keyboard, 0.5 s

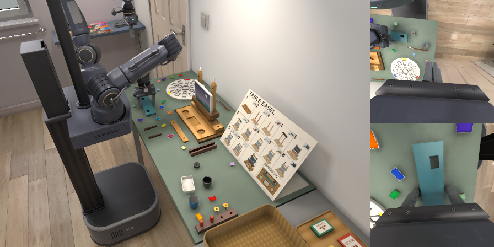R -255 897 1332, 0 100 0, -95 0 -33, 71. L -334 581 1599, 0 100 0, -41 0 91, 2. Base. Camera 911, -2 62 79, 100 4 0

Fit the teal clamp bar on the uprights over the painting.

R> x30 L> z4
